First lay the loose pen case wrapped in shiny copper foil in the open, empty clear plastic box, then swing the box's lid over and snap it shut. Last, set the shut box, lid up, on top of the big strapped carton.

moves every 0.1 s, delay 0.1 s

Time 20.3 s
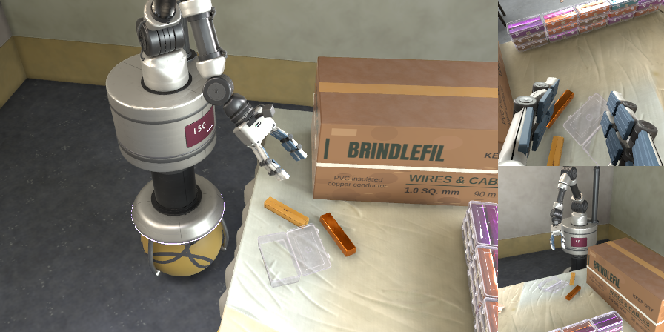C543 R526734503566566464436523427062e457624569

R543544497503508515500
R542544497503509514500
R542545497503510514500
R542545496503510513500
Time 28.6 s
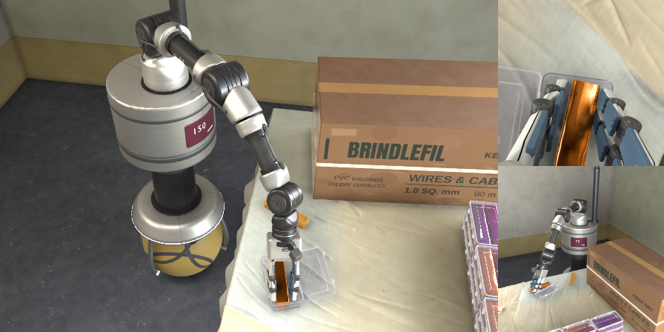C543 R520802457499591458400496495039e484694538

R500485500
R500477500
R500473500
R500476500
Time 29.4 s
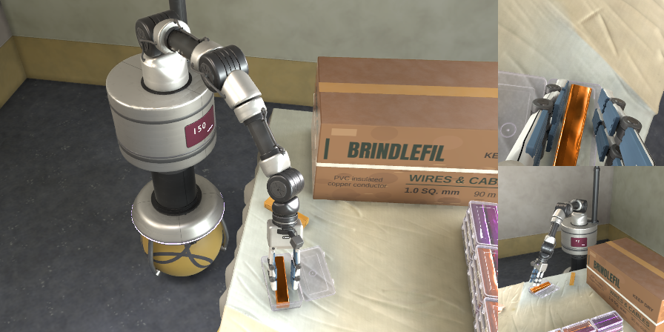C543 R520789457499591457400497495039e483683539

hold
R503500504499497502460
R507499509498493504500
R512498515497488506500
R515498519496485507500
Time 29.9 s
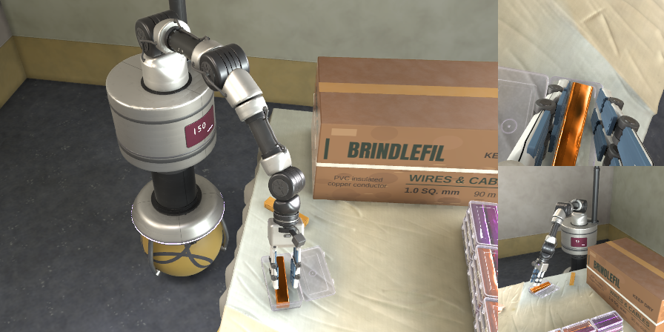C543 R522789459499590456401493489028e485681541

R516499521495483508500
R517499523494482508500
R516497522493481508500
R514498522493481508500
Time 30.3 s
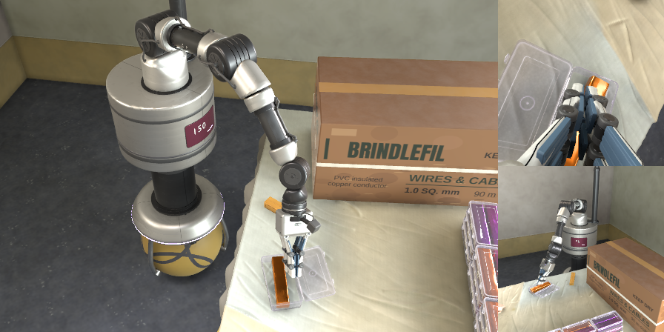C543 R528789466500587451406483470000e489678545

R514498522493481508500
R514499522493482507500
R513499522492482506500
R513499522492482506500
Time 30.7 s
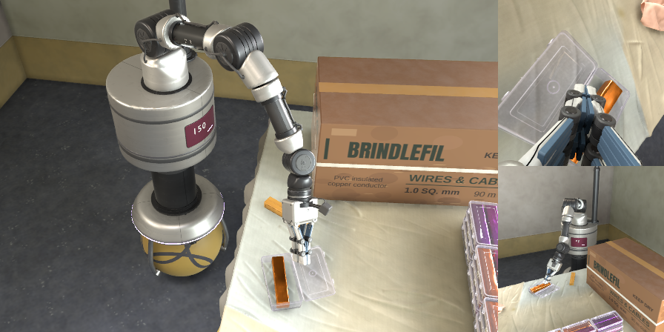C543 R534788474504582443419469450000e493674550

R512499522491481506500
R512498521491481505500
R511499521491481504500
R512499522491481504500
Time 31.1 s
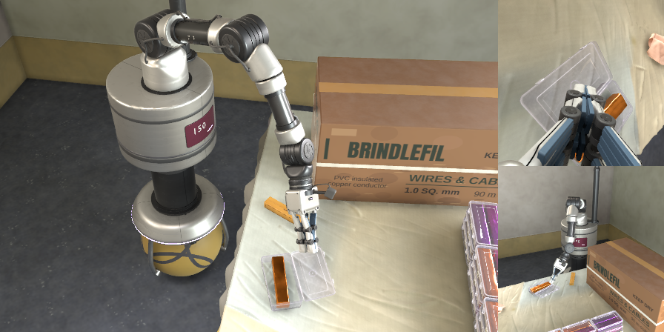C543 R539787484514575435438456435000e497670556

R511499522491481503500
R511499523491481503500
R511499523491481502500
R512500522490481502500
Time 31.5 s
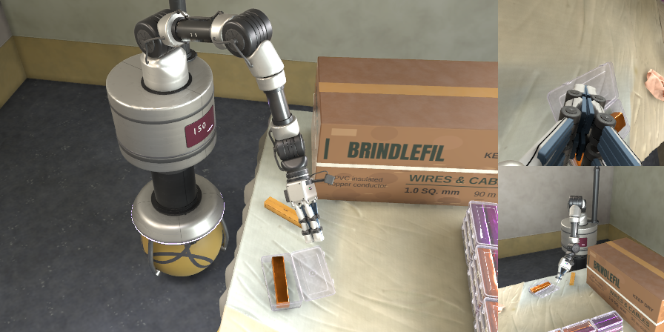C543 R544787492527568432458445428000e499669559

R512503522490482501500
R511507521491482501500
R509514517492483500500
R505522513492483500500
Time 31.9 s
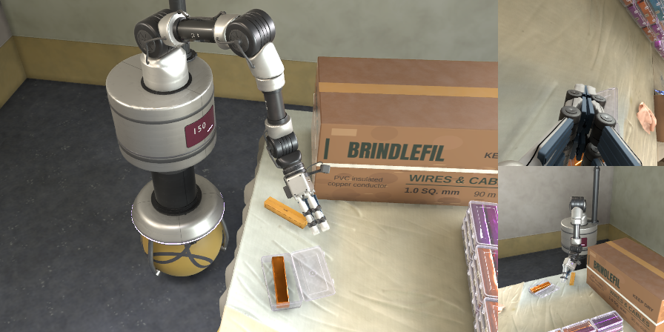C543 R548788500541561432475436428000e501671560

R501529506492484499500
R499531500493485499500
R498528491495490499500
R499521484
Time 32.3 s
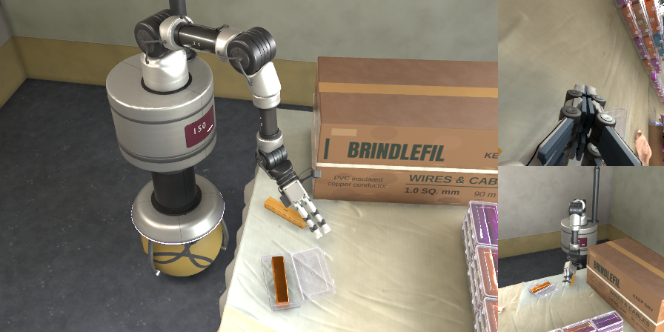C543 R549798503555554436490428431000e501683555

R499506482500500500500
R498493485502502500500
R495481491503504499500
R493477495504506499500
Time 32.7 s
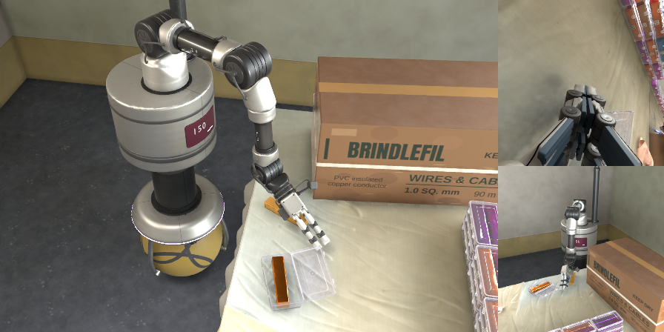C543 R549801497557553437492427432000e498688551

R490475496505507498500
R488477496505507498500
R486479495505508498500
R485482494505508498500
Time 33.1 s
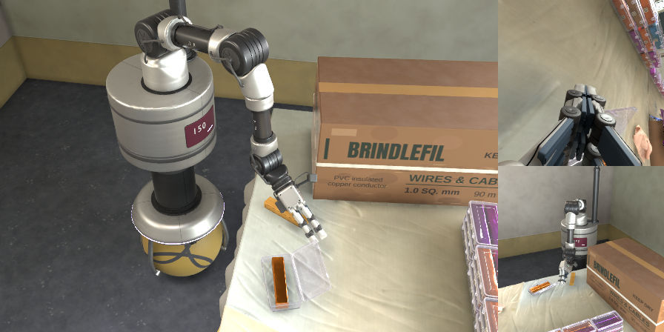C543 R544791495553555436483433428000e495675551

R484482492506509497500
R482484489507510496500
R481486486507512495500
R480488484506512495500
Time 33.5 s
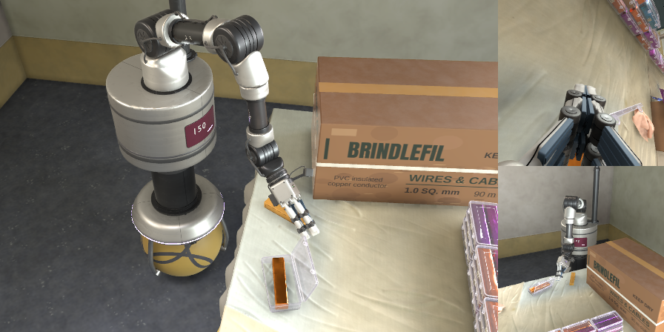C543 R538785492548558434471440426000e491668551

R477491482506512495500
R475492478506512494500
R473497476506512494500
R472501473506512494500
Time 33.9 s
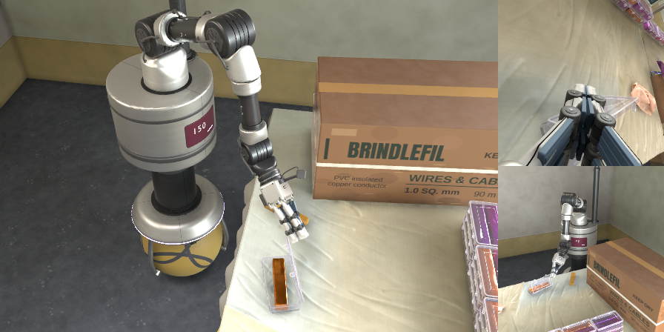C543 R528781485541560432455449427000e485664548

R472508472505511494500
R474513471505510494500
R477520474504508496500
R481523477502506497500
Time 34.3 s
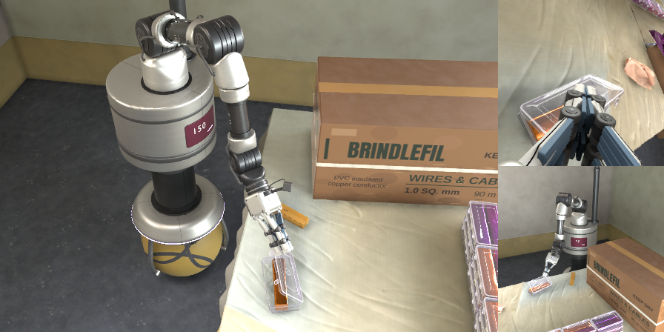C543 R519784476537562431442457431000e480666543

R487524485
R491522490500502499500
R496518496
R498515499
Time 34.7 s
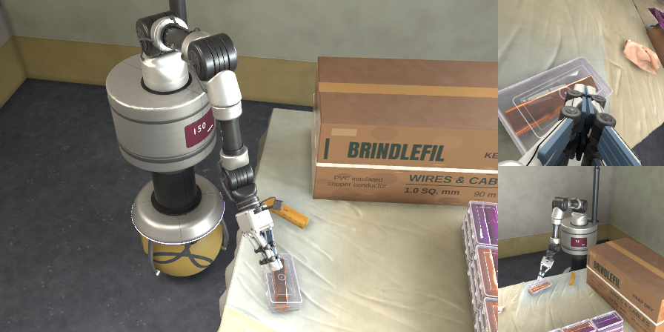C543 R513792469535562430437460433000e477675537

R500512500
R500513500
R500513500
hold
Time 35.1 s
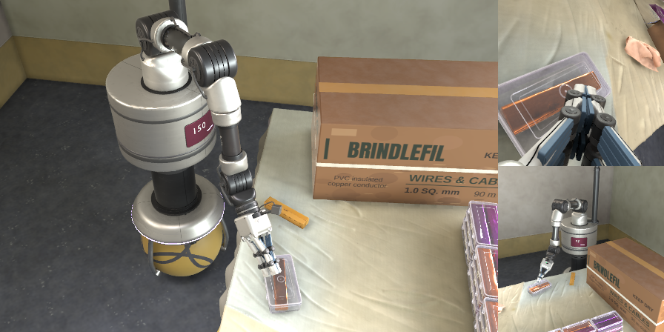C543 R512796469535561429437460434000e477679536

hold
R500502500501500501540
R501494500502501500540
R502490499503505497540
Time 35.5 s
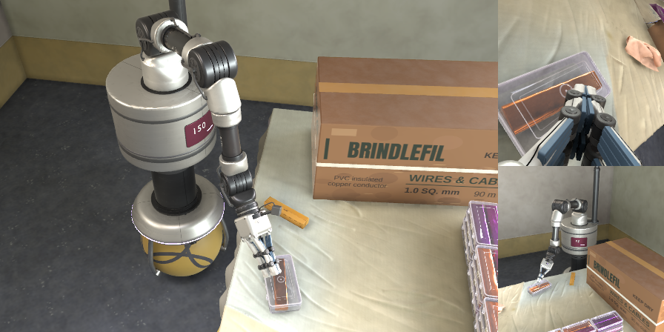C543 R512795469535562429437460434000e477677537

R504489498503509494540
R506492497503513492540
R506496497504515491540
R507498497504516490540
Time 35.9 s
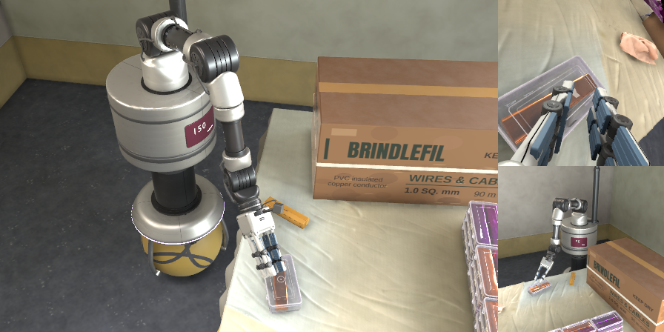C543 R513792468531562428428467440030e479675538

R506498496503517490540
R507498496502517490540
R506498496502517490540
R506498497501516490540
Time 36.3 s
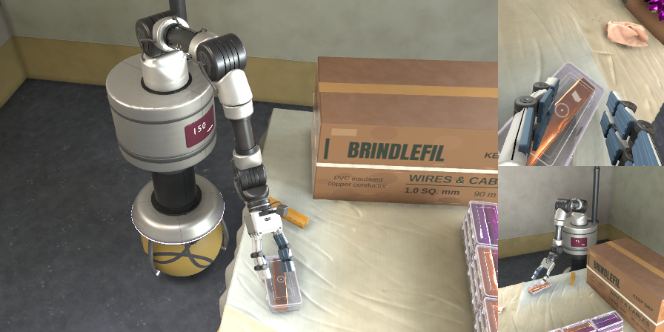C543 R516791466523561424412480457066e483676541

R506498496500516490535
R506498497500515490500
R506499497500514491500
R504499498500511493500
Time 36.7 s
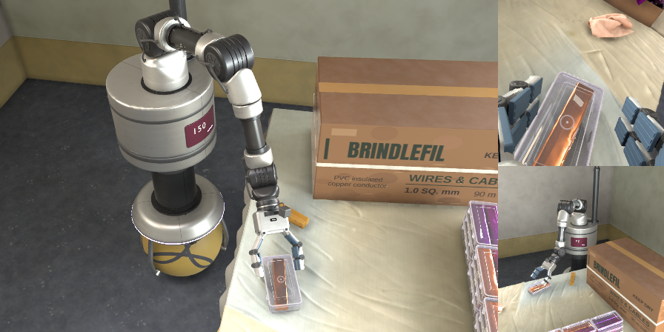C543 R518791465515559421403493477101e487678543

R503500498499508496500
R501499499499504498500
hold
hold
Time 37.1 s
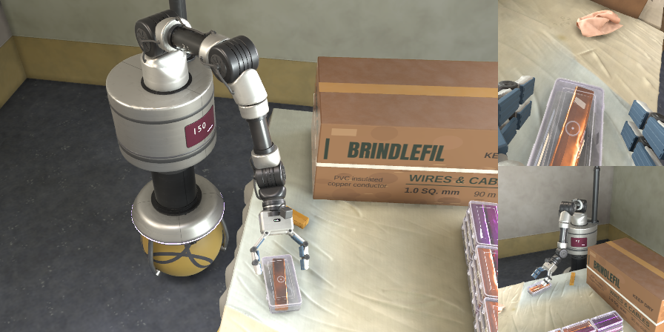C543 R519791464509557419401500489110e490680545

hold
hold
R500509499
R500519500
R499527500
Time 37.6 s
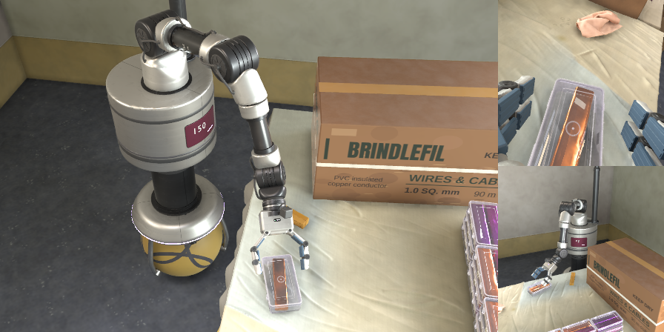C543 R520791464510557419401500488110e490681545

R500526500
R500523500
R500520501
R500513501
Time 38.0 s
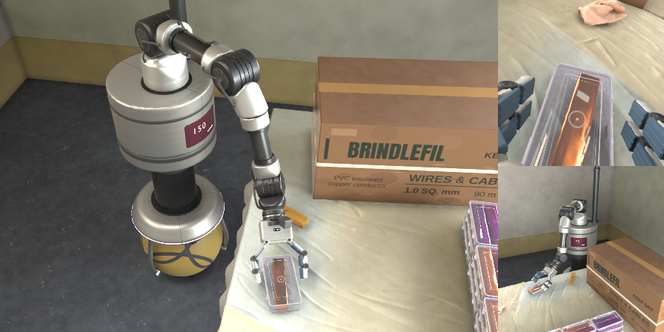C543 R519802464509557419401500488110e491692543

hold
hold
hold
R500500500500500500475
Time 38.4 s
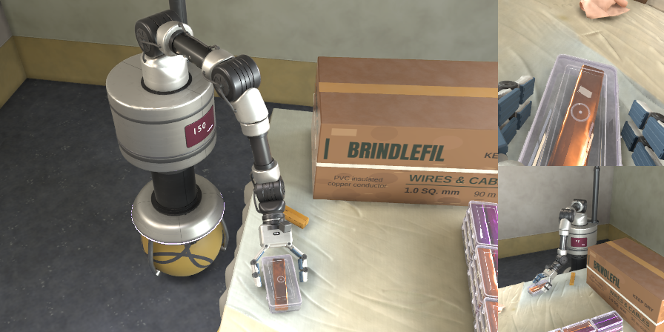C543 R519804464509557419401500488110e491693543

hold
hold
hold
hold
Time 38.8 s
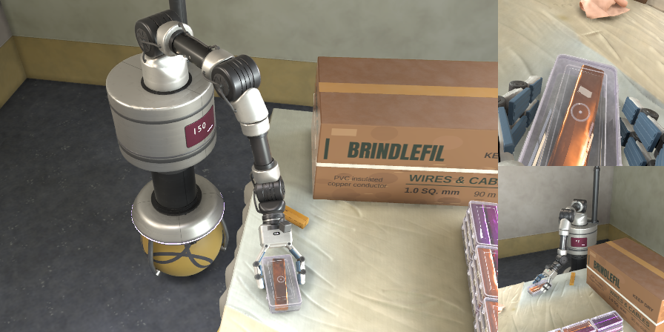C543 R519804464509557419401500488092e491693543

hold
R500498500
R500488499500500500497
R500476499500499500500
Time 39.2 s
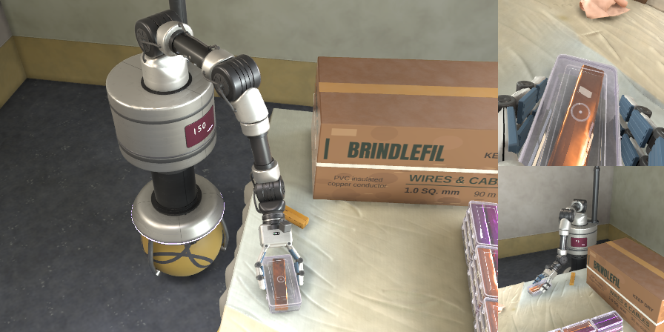C543 R519804464509557419401500488087e491693543

R501460500
R501449501500498500500
R504441504500497500500
R506439509500497500500
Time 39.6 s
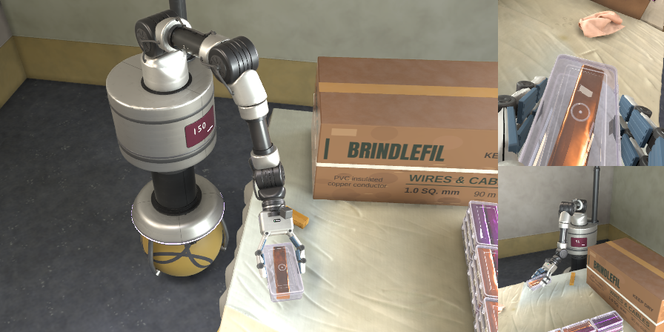C543 R520788464511557419401500486087e490681544

R509440515500497500500
R512442520500497500500
R515445524500497500500
R517447528500497500500
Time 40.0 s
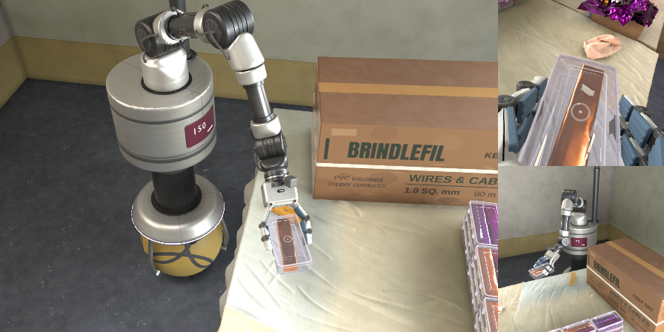C543 R524765470515557419402500482087e487660551

R519451533500497500500
R520454536500498500500
R522457539500498500500
R524460542500497500500
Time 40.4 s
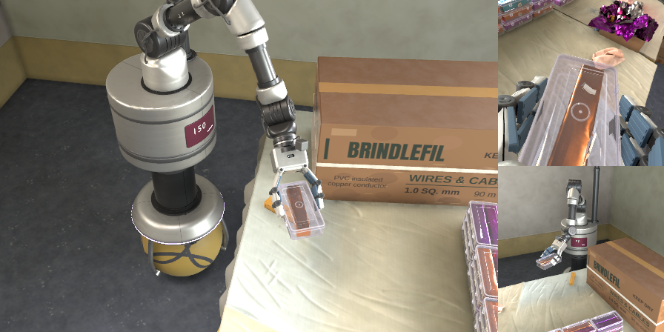C543 R532745485518557420403500478087e485641567

R524462544500497500500
R525465546500497500500
R526468547500497500500
R527470548500497500500
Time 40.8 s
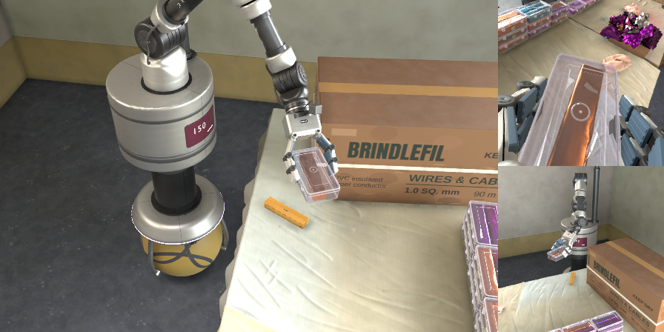C543 R541732499521557421403500474087e484633577

R527473549500497500500
R528475551500497500500
R528478552500497500500
R528480552500497500500
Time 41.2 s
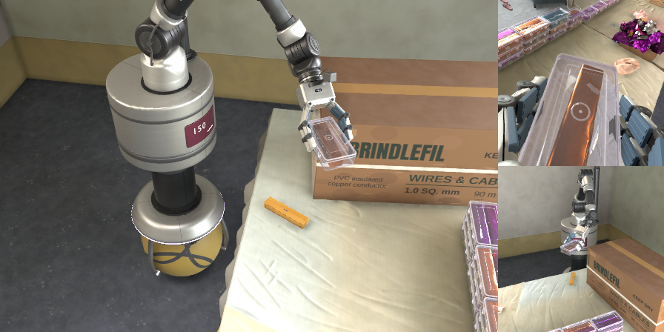C543 R552722518524557422404500470087e483628590

R528482553500496500500
R528485553
R529487554500497500500
R528489554500497500500
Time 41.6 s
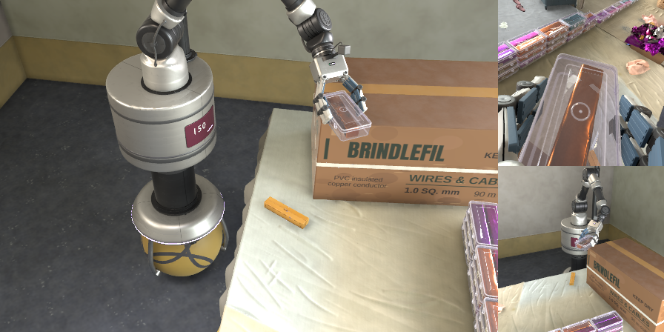C543 R565715541527557423406500466087e484626602

R528492555501496500500
R528495555501496500500
R528499555500497500500
R527502555500497500500
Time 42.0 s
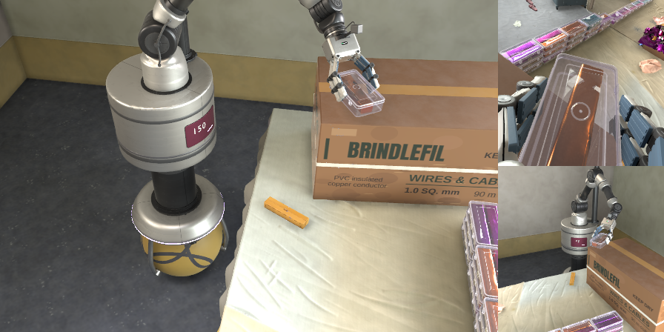C543 R575712559530558424407500462087e487628609

R526507555500497500500
R525511553500496499500
R522517548
R518521541500497500500
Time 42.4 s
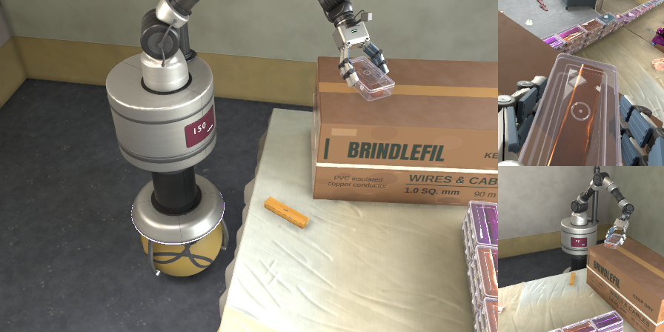C543 R585716580534557425409500459087e494634618

R511523527500498500500
R505522513
R501518503
R500512500
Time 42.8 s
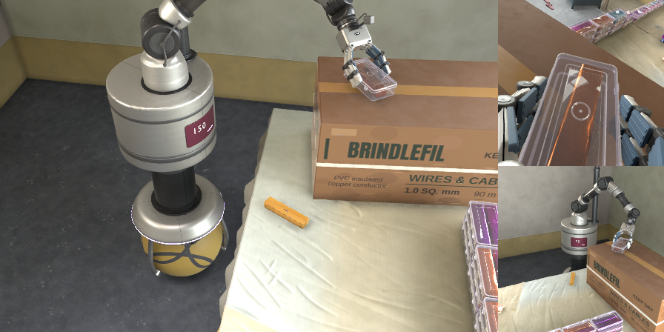C543 R590724590535557426410500457087e500641624

R500507500
hold
R500500500
hold
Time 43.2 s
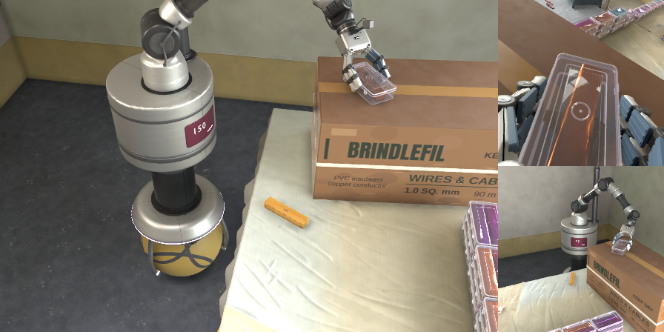C543 R590727590535557426410500457087e502642625

hold
R500500500500500500523
hold
hold
hold
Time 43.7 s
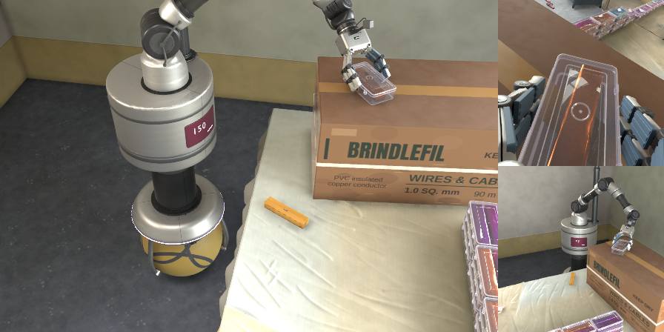C543 R590727590535557426410500457098e501642624

hold
hold
R499495502
R498487504
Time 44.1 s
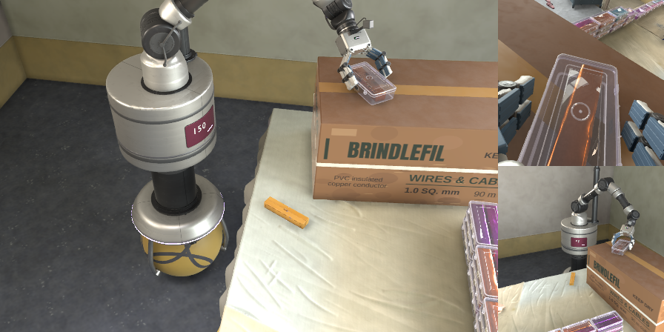C543 R590727590535557426410500457110e501642624

R496475509
R493465513
R491459517
R490459519
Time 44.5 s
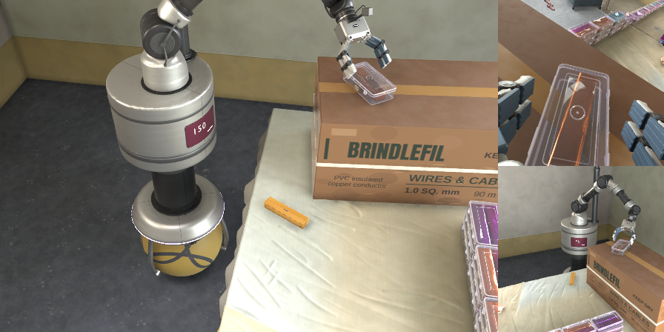C543 R588716593535557426410500457110e498638625

R491466518
R493475515
R495485509
R498493504
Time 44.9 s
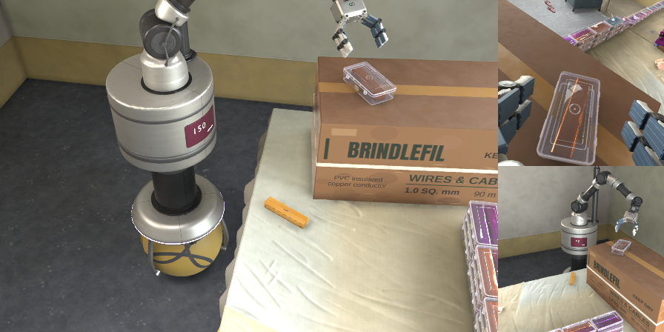C543 R585704600535557426410500457110e491632627

hold
hold
hold
hold
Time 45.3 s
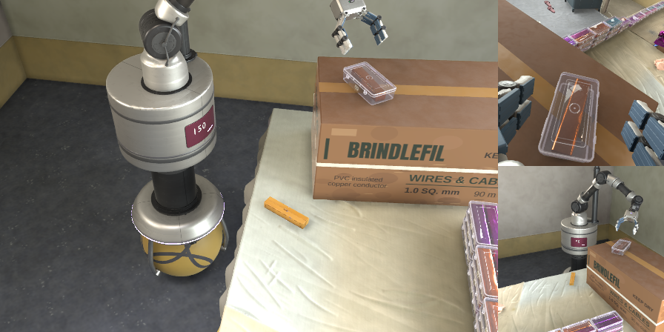C543 R584703601535557426410500457110e490632628

R500500500
hold
hold
hold
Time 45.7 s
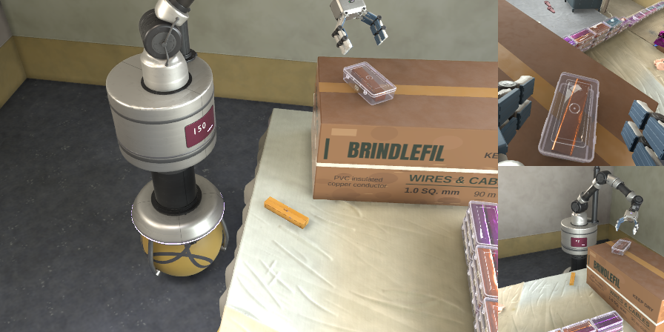C543 R584703601535557426410500457110e490632628

hold
hold
hold
hold
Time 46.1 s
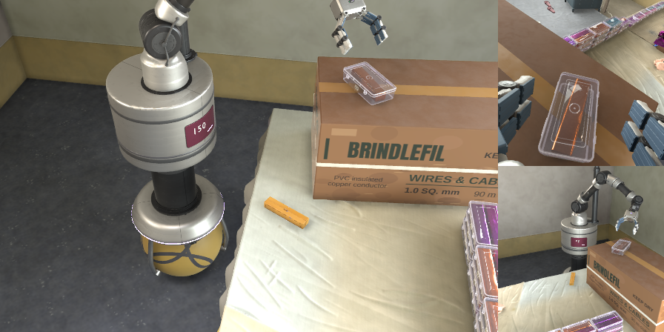C543 R584703601535557426410500457110e490632628

done
